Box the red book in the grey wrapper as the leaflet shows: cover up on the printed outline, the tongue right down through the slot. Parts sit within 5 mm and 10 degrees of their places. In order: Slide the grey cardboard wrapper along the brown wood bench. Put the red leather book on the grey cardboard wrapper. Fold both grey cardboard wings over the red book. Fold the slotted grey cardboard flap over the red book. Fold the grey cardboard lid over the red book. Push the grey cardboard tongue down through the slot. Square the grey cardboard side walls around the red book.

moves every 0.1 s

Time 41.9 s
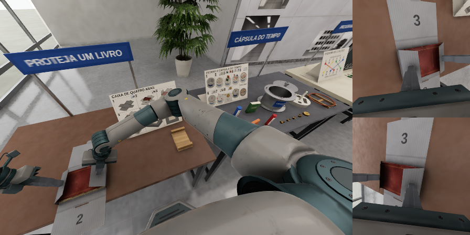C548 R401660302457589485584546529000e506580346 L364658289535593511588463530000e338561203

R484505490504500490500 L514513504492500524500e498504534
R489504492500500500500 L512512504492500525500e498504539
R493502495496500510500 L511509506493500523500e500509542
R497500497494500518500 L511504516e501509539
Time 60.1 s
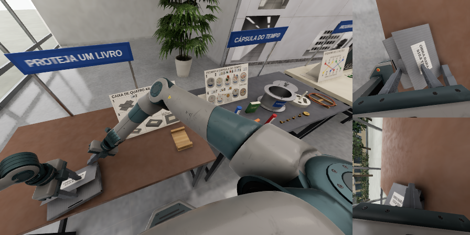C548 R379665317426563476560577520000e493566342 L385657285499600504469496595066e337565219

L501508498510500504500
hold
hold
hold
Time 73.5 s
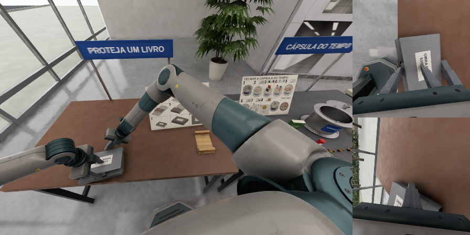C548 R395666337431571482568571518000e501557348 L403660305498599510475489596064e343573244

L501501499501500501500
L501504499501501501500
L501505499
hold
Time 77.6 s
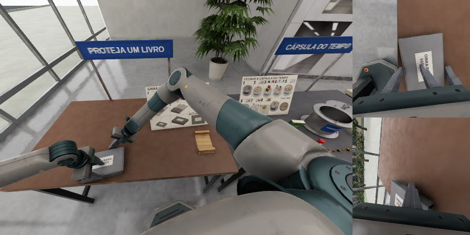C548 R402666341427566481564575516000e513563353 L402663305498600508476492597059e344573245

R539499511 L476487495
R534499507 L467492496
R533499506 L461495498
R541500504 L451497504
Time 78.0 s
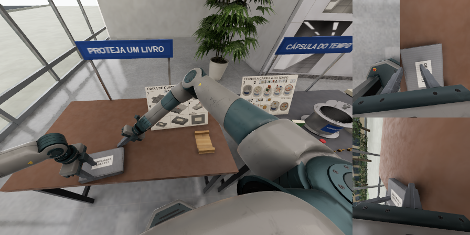C548 R412666343426564481562577516000e526565358 L394660304500600500476500597059e341569240

R549501501 L442499510
R546501487 L438503516
R535501472 L442508518e499498496
R518501466 L459516518e502502508
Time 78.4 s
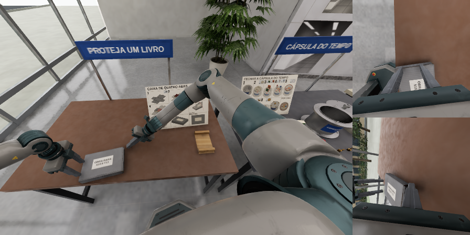C548 R426667342426564481562577516000e542568361 L375660308500600500476500597059e340567234

R505501471e516522498 L477521517
R497500481e503516497 L495518513
R493500489e494511497 L505511509
R491498494e489502498 L510503504
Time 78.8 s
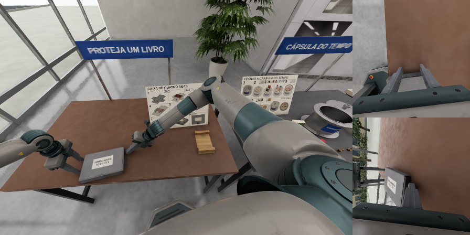C548 R428667333426564481563576516000e546575360 L368667313500600500476500597059e341569238

R490498495e485501498 L512500502
R492498496e489499499
Re492500499 L506499500
hold
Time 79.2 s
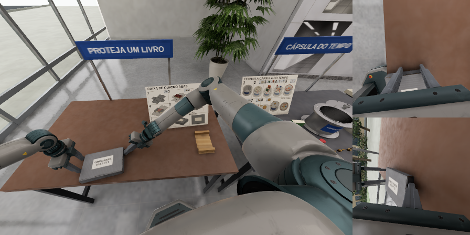C548 R425667332426564481562576516000e543575360 L370667314499600500476500597059e341569240

hold
L503499500
hold
R506496500 L499494499
R514489503 L491485497
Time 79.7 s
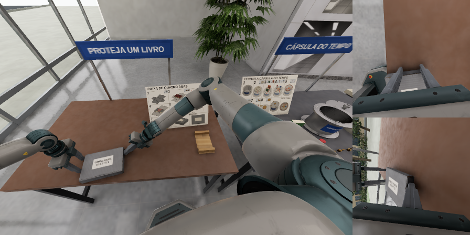C548 R425667332426564481563576516000e544575360 L370667314499600500476500597059e341569240

R524478505e520476507 L484470495
R531465507e527463509 L480456493
R532455507e528453509 L480445494
R531449507e525448507 L481440494
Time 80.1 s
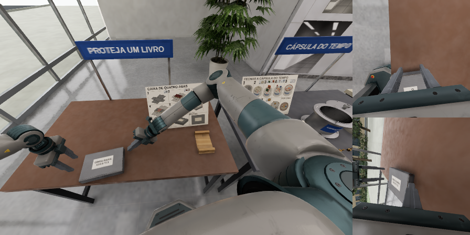C548 R433658335426564481562577516000e552566362 L364655312500600501476499597059e339563234

R527451506e521446505 L484443495
R522459504e515453503 L487452496
R516471502e507464500 L492466496
Re501479500 L496481498
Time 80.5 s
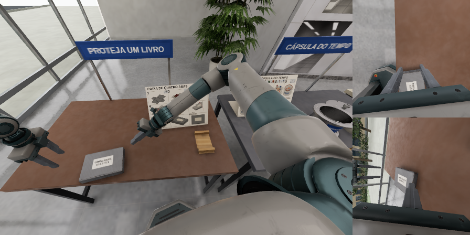C548 R441644337426564481562577516000e559552363 L359639311500600501476499597059e338557230

hold
hold
hold
hold
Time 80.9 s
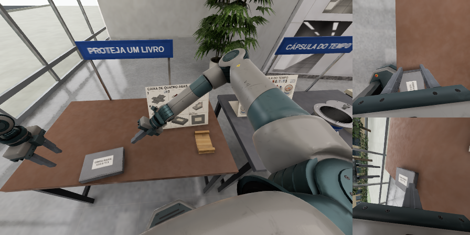C548 R442642337426564481562577516000e560550363 L358637311500600500476500597059e338556229

hold
hold
hold
L501498499
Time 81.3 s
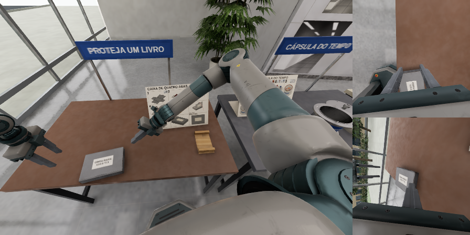C548 R442642337426564481562577516000e560550363 L358637311500600500476500597059e338556229

hold
hold
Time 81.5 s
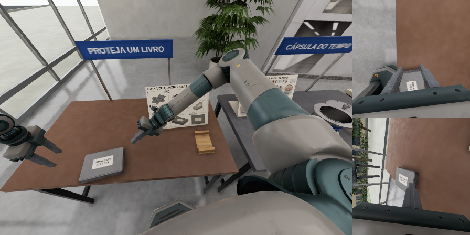C548 R442642337426564481562577516000e560550363 L358637311500600500476500597059e338556229

hold
hold
hold
hold
hold
hold
L502499499
done
